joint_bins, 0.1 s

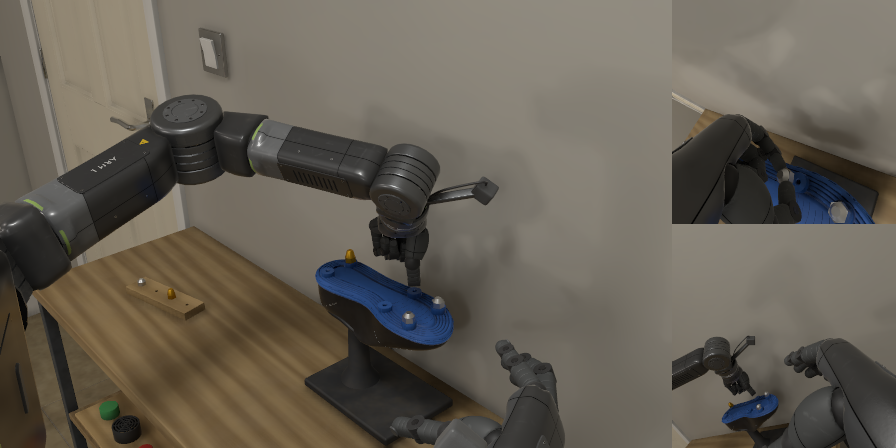R joints 38 38 -15 109 -76 53 -146, 463 -100 356, -21 95 -22, 93 27 25, 96, tips 15 -12 123, 21 106 124, 4 106 125, -13 107 122, -28 104 102. L joints 108 37 -108 82 71 -102 117, 563 318 225, 0 0 -100, -23 -97 0, 4, tips 18 -33 106, 18 -59 108, 7 -45 63, -10 -42 56, -22 -41 51. Torso joints 300. Base. Camera 246 -622 785, 20 88 -43, 97 -24 -6

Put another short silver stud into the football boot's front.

128 128 128 128 128 128 128 255 128 128 128 128 128 128 128 128 128 128 128 128 128 128 128 126 128 128 127 127 129 129 0 128 128 128 128 128 128 128 128 128 128 128 128 128 128 128 128 128 128 128
